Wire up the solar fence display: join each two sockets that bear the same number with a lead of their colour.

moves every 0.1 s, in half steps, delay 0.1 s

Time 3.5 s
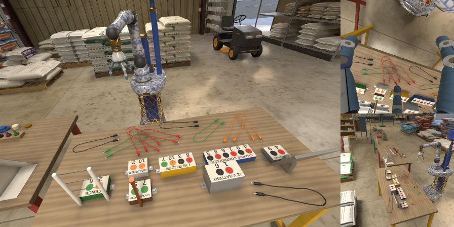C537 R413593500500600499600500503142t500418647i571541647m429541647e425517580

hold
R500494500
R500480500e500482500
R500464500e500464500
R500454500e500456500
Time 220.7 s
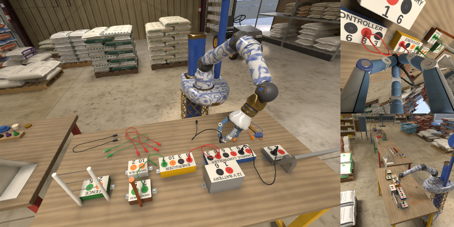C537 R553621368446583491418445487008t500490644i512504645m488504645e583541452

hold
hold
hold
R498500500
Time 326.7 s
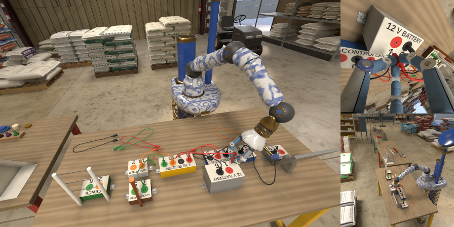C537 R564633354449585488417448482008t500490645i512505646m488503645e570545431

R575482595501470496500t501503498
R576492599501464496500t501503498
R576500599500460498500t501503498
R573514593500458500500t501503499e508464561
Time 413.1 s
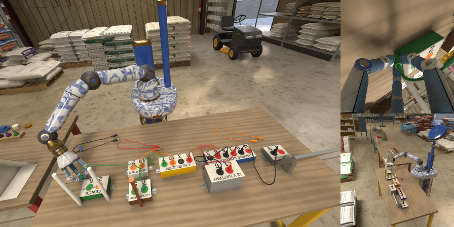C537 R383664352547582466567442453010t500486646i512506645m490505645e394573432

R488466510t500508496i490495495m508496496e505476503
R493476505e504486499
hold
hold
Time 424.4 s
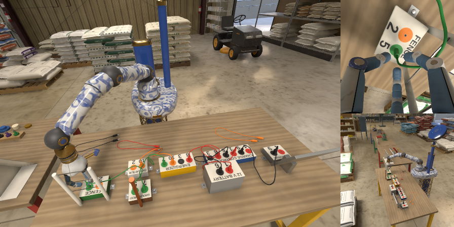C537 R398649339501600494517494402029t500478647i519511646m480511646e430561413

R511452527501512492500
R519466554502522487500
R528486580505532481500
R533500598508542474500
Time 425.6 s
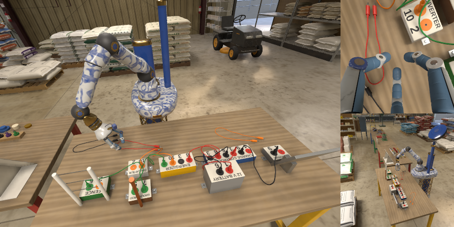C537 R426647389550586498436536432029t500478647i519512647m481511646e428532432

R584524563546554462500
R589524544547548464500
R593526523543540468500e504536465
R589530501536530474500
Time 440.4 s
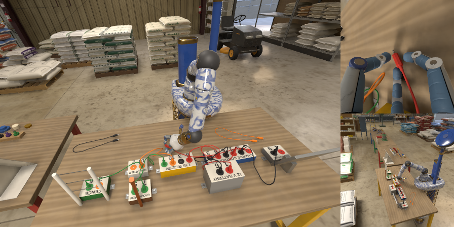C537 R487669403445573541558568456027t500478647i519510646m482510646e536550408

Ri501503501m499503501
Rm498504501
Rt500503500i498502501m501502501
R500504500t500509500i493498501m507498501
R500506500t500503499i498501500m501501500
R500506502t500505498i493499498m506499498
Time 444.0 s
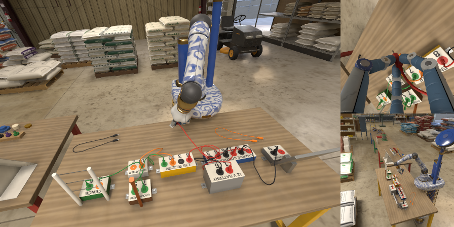C537 R503613391482589543528546416010t500488645i513505645m488505645e531520434

R571422500500552488500
R582438517502548489500
R590446529504546489500
R593450535508546488500
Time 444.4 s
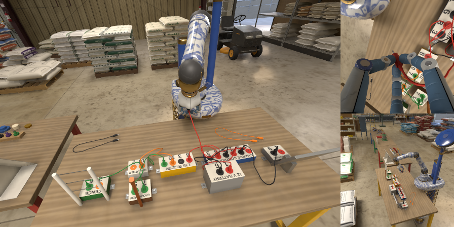C537 R519596391506590543499543410010t500488645i513505645m488505645e531517440

R595452535510544488500
R595454533510544488500
R595454535514544487500
R593454535516542487500
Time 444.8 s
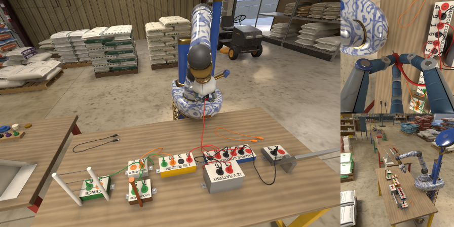C537 R540586398527586543474549417010t500488645i513505645m488505645e534512450

R595454535518542489500
R595454535520540488500
R595454535522540488500
R595454535524538488500
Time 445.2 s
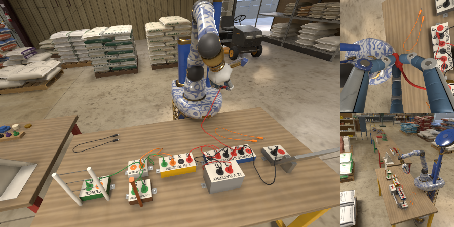C537 R560575406547578542456561434010t500488645i512505645m488505645e535508459

R593454535526536487500
R584454530524532488500
R573452526523528490500
R552450518517520491500
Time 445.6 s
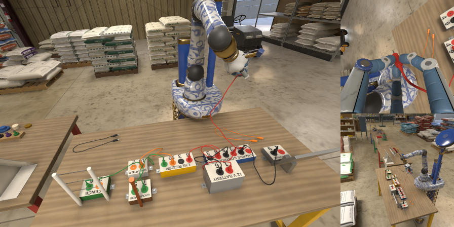C537 R580565413563566540448575459010t500488645i512505645m488505645e536506467

R530448511511512494500
R513448504506506497500
R504446501
R500446500i485495492m514497493
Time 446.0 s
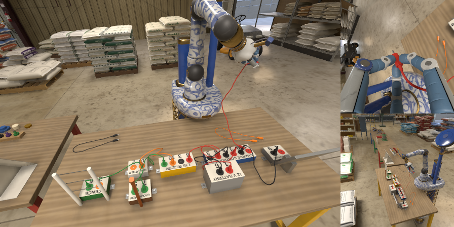C537 R588554416570560539447580471010t500488645i512505645m488505645e535506472

R500446500
R500444500
R500442500
R500442498
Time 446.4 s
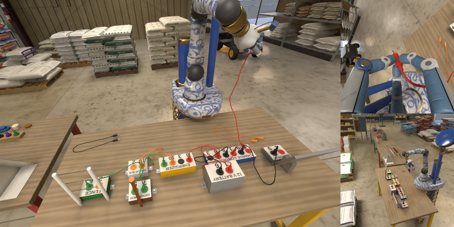C537 R588542416570560539447580471010t500488645i513505645m489506645e535506472

R500448498t501505498i485496492m513496493
R500460500
R500474502
R500486500t501505498
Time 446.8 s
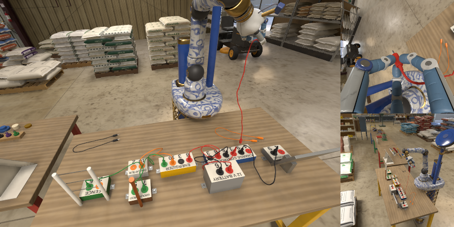C537 R588531416570560539447580471010t500488645i512506645m488506645e536506471

Rm514496493
Rt501504498
Rt501504498
Rt501504498
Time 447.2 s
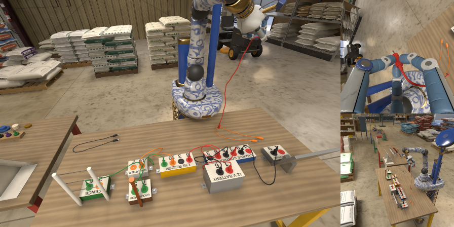C537 R588529416570560539447580471010t500488645i512506645m488506645e536506471

Rt501504498
Rt501504498
Rt501504498
Rt501504498
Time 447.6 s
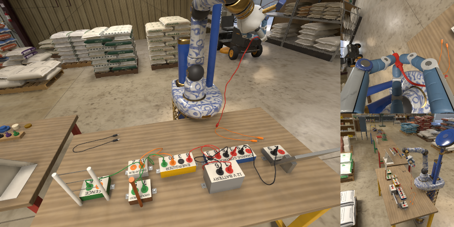C537 R588529416570560539447580471010t500488645i512506645m488506645e536506471

Rt501504498
Rt501504498
Rt501504498
Rt501504498
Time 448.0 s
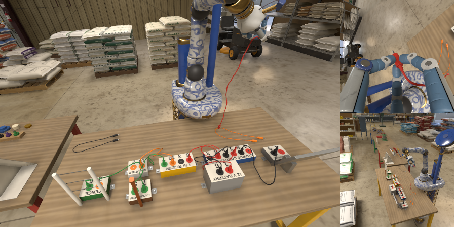C537 R588529416570560539447580471010t500488645i512506645m488506645e536506471

Rt501504498
Rt501504498
Rt501504498
Rt501504498
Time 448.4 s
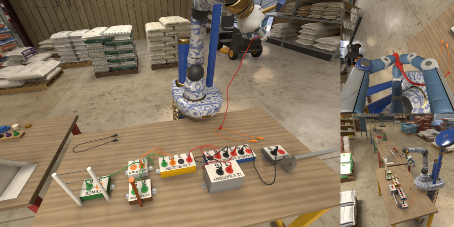C537 R588529416570560539447580471010t500488645i512506645m488506645e536506471

hold
Rt501504499
Rt501504499
Rt501504498
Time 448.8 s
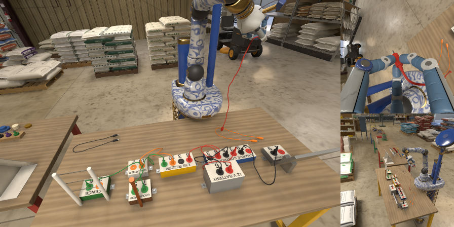C537 R588529416570560539447580471010t500488645i512506645m488506645e536506471

Rt501504498i484496492
Rt501504498
Rt501504498
Rt501504498
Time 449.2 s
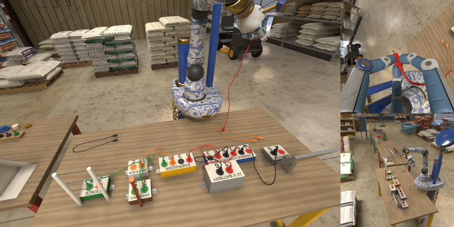C537 R588529416570560539447580471010t500488645i512506646m488506645e536506471

Rt501504498
Rt501503498m514496492
Rt501503498
Rt501503498
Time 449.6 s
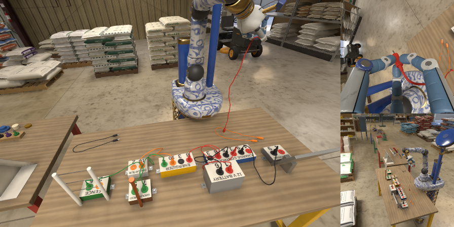C537 R588529416570560539447580471010t500488645i512506646m488506645e536506471

Rt501504499
Rt501504499m514496493
Rt501504499
Rt501504498i485495491
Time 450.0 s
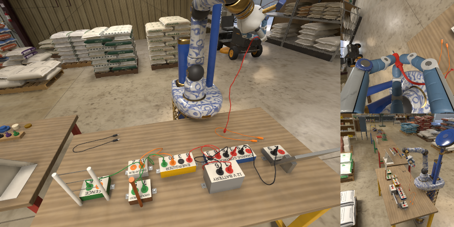C537 R588529416570560539447580471010t500488645i512506646m488506645e536506471

Rt501503498
Rt501503498
Rt501503498
Rt501504499
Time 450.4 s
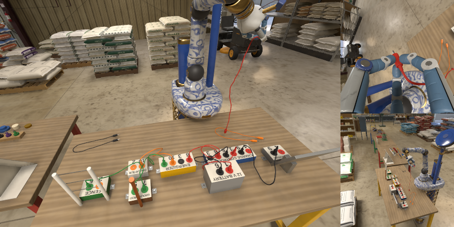C537 R588529416570560539447580471010t500488645i512506645m488506645e536506471

Rt501504499
Rt501504499
Rt501503498
Rt501503498
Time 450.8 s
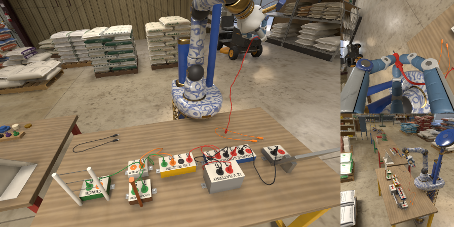C537 R588529416570560539447580471010t500488646i512506645m488506645e536506471

Rt501503498
Rt501503499
Rt501504499
Rt501504499
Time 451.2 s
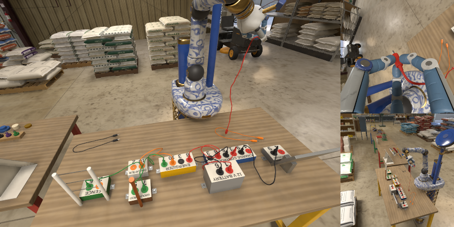C537 R588529416570560539447580471010t500488645i512506645m488506645e536506471

Rt501504498
Rt501503498
Rt501503498
Rt501503498
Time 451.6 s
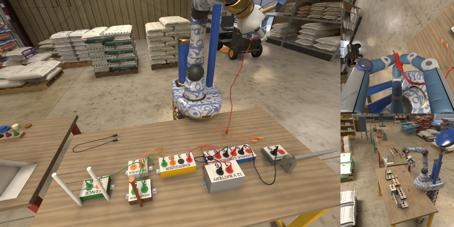C537 R588529416570560539447580471010t500488645i512506645m488506645e536506471

Rt501503499i484495492
Rt501503499
Rt501503499
Rt501504498i484495491
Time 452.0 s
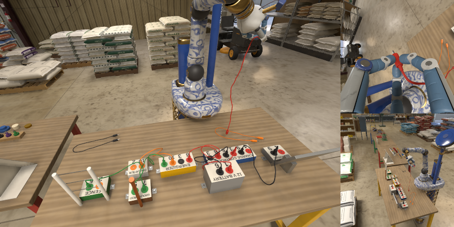C537 R588529416570560539447580471010t500488645i512506645m488506645e536506471

Rt501504498
Rt501503498
Rt501503498
R498500500t501503499
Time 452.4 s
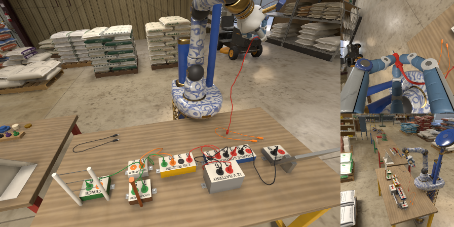C537 R588529416570560539447580471010t500488645i512506645m488506645e536506471

R494500501500504502500t501503499
R488502500498508502500t501504499
R480502499498512502500t501504498
R471502499499516504500t501503498
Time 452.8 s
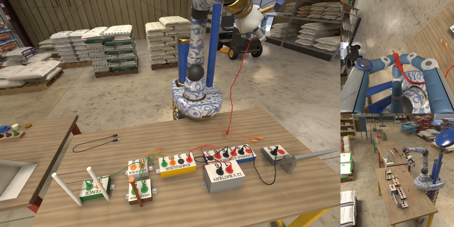C537 R587529416571561537446580472010t500488645i512506645m488506645e535506472

R464504500499518504500t501503498m515496492
R462504500498520502500t501503499
R461504498498522502500t501503499
R461504498498522502500t501503499
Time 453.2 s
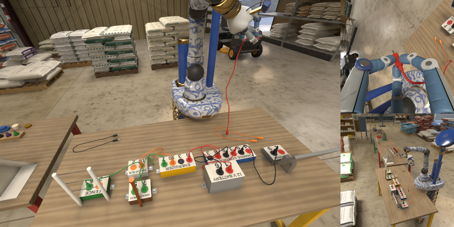C537 R580530415574562527441578479010t500488645i512506645m488506645e533505479

R461504498500522502500
R461504498500522502500
R461504498500522500500
R462504500500522498500
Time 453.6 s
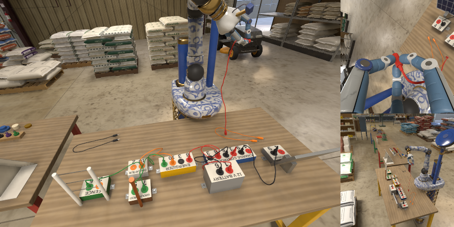C537 R572531414576563514438578489010t500488645i512506645m488506645e532505485

R462506500500522498500
R463508498500520498500
R475512498500516498500
R492522499
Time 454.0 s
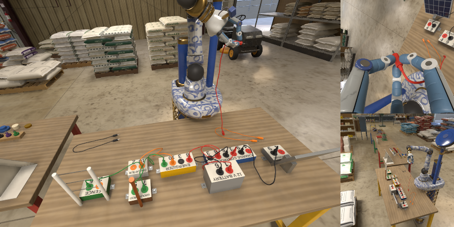C537 R563532414579561501439579499010t500488645i512506645m488506645e531506492

R514538502500498500500
R537552504500488502500
R555564503500480502500
R565570503500476502500
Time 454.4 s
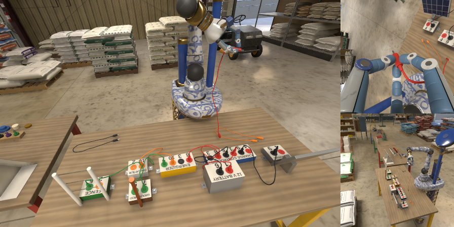C537 R566540414579561502439579499010t500488645i512506645m488506645e531506493

R569572502498474500500
R569572502494474501500
R568576495484474503500
R568580484471472507500
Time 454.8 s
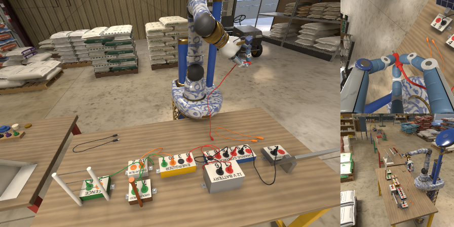C537 R581556415577562516440579486010t500488645i512506645m488506645e532505486

R570586472454470514500
R571592464441466520500
R570594460433464526500
R570594458432460530500
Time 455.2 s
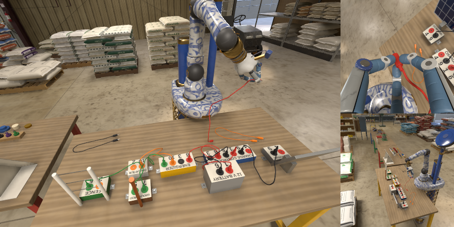C537 R595575410567573512440563450010t500488645i512506645m488506645e535505478

R570594456434458531500
R570594456437456535500
R570594456440454539500
R572594455442454540500
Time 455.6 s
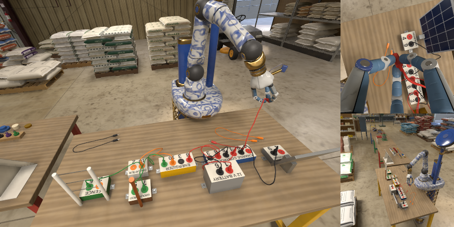C537 R610597400547588493453518413010t500488645i512506645m488506645e542507468

R573594453447452544500t501503499
R575594455449450547500t501503499
R574594455453452548500
R568594458458456550500t501503498
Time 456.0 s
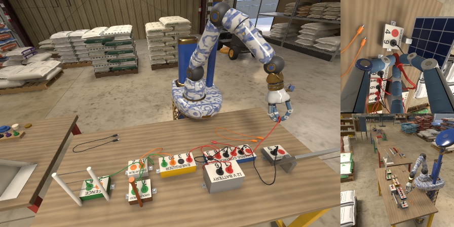C537 R625618391524593471490473404010t500488645i512506645m488506645e560514455

R557586464467464542500t501503498e626574503
R544578472475472533500
R523568482485484521500t501503499
R509558490491492510500t501503499
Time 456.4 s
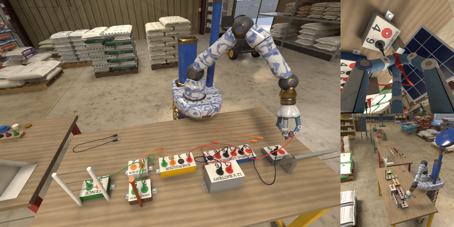C537 R637637383506589454528454416010t500488645i512506645m488506645e585529453

R503550495t501503499
R500542498498500500500t501503499
R500532498t501503499
R500518498t501503499
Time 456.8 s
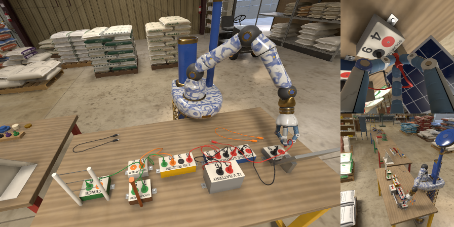C537 R638648382504587451533453418010t500488645i512506645m488506645e593537453

R500508500t501503499
Rt501503499
Rt501503499
Ri484494491
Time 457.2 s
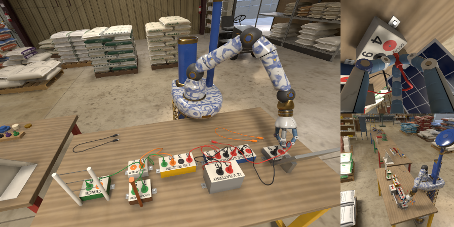C537 R638651382504587451533452418010t500488645i512506645m488506645e595539453

R500502500
R498510502504500497500t501503498
R496518503506500497500t501503498i484495491
R496516501
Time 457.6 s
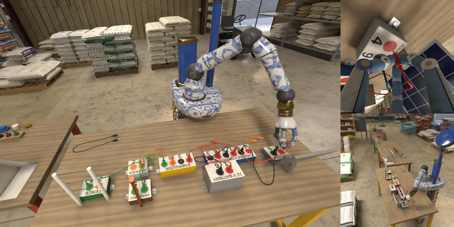C537 R638652382504587452532453418010t500488646i512506645m489506645e594539452

R498512500t501503499
R500510500t501503499
R500510500t501503499m514497493
Rt501504499
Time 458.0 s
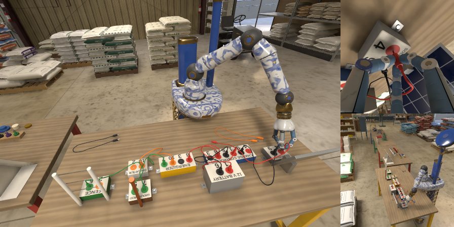C537 R638655382505588453532454417010t500487645i512506645m489505645e595540451

Rt501503499
Rt501503499
Rt501503498
R500502500t501503498
R500508500t501503499
R500510500t501503499
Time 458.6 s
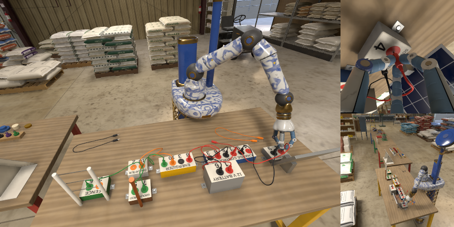C537 R638656383505588453532454417010t500488645i512506645m488506645e595541451

Rt501503499
R500504498t501503499
Rt501503499
hold
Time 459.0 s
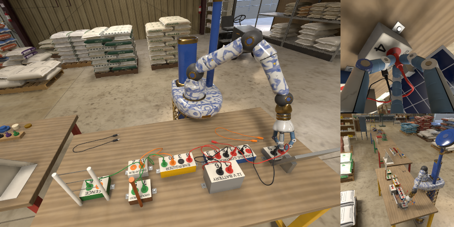C537 R638657382505588453532454417010t500488645i512506645m488506645e596541451

Rt501502499i489496494m510497495
R500502500t500501500i497499499m503499499
R500500500t500499500i501500500m499500500
Rt500498500i501500500m499501500
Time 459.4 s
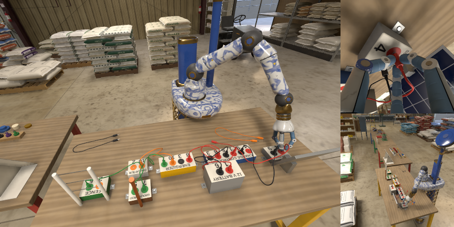C537 R638657382505588453532454417011t500488645i513506646m488506645e596541451

R500498498504500501500t500497500i501501500m499501500
R502492498518502501500t500497500i501501500m498501500
R501486496533502503500t500497500i503502500m497502500
R501480492545502502500i502501500m498501500
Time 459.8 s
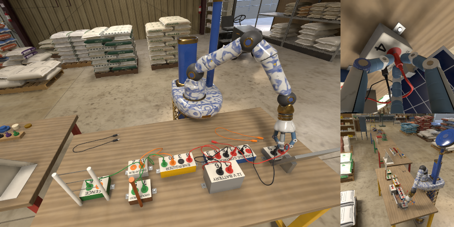C537 R638656383504592461532462413016t500485645i515507646m485507645e593541447

R503478491549502504500t500496500i502502500m498502500
R503478493547502502500t500496501m498502501
R501482496541502501500i501502501
R500490498524502500500i501501501
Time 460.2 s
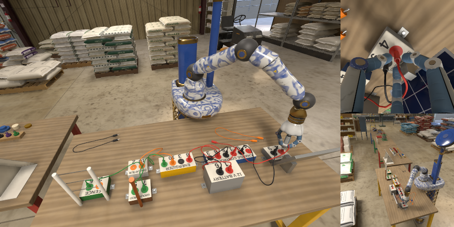C537 R638652382500600492531493405023t500480646i517509646m483509646e582545429

hold
R500500502502500500500
R500500500
hold
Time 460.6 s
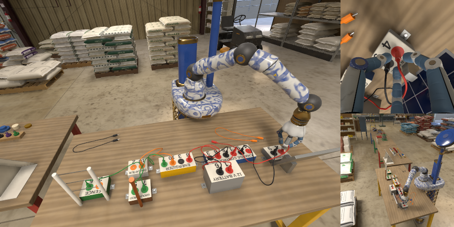C537 R638651382500600500530500405025t500480646i518510647m482510646e581549425

hold
Ri499500500
R500500500t500504500i495498500m504498500
R500502498
Rt500505500i495497500m504498500
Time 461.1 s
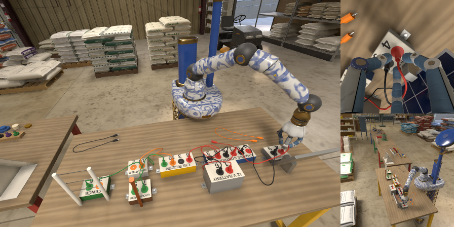C537 R638652382500600500530500405021t500482646i516509647m484509646e581549425

Rt500505500i495497500m504498500
R500500500t500504500i495497500m504498500
R500502500t500505500i495497500m504498500
R500510500t500505500i495497499m504498500
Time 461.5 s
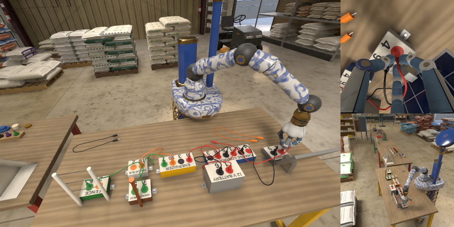C537 R638652382500600500530500405009t500487646i510506647m488506646e581549425

R500516500t500505500i495497499m504498500
R500520500t500503500i499499500m501500500
R498526500t500505497i493495496m507496496
R498532500t500506497i491495496m508495496
